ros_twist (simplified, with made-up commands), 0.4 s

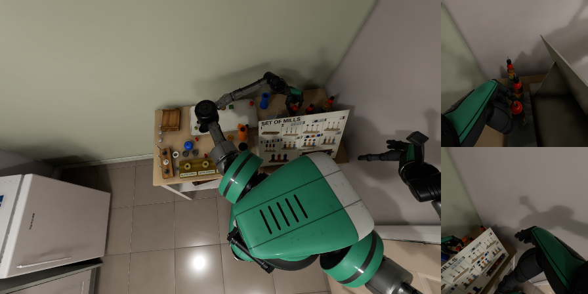R 328 -108 439, 16 52 -84, 87 -47 -13, 96, tips 15 -12 123, 21 106 124, 4 106 125, -13 107 122, -28 104 102. L 518 205 156, -23 -39 -89, -86 51 0, 20, tips 14 -22 124, 15 -71 126, 6 -44 74, -10 -40 66, -21 -39 60. Base. Camera -104 110 1070, 24 28 -93, 59 -80 -9

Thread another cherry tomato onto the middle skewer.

right_twist: {linear: {x: 0.000, y: 0.000, z: 0.000}, angular: {x: 0.00, y: 0.00, z: 0.00}}
right_gripper: {position: 0.096}
right_thumb: {thumb_x: 0.000, thumb_y: 0.000, thumb_z: 0.000}
right_index: {index_x: 0.000, index_y: 0.000, index_z: 0.000}
right_middle: {middle_x: 0.000, middle_y: 0.000, middle_z: 0.000}
right_ring: {ring_x: 0.000, ring_y: 0.000, ring_z: 0.000}
right_little: {little_x: 0.000, little_y: 0.000, little_z: 0.000}
left_twist: {linear: {x: 0.000, y: 0.002, z: 0.068}, angular: {x: 0.00, y: 0.00, z: 0.00}}
left_gripper: {position: 0.020}
left_thumb: {thumb_x: 0.000, thumb_y: 0.000, thumb_z: 0.000}
left_index: {index_x: 0.000, index_y: 0.000, index_z: 0.000}
left_middle: {middle_x: 0.000, middle_y: 0.000, middle_z: 0.000}
left_ring: {ring_x: 0.000, ring_y: 0.000, ring_z: 0.000}
left_little: {little_x: 0.000, little_y: 0.000, little_z: 0.000}
cmd_vel: {linear: {x: 0.000, y: 0.000}, angular: {z: 0.000}}
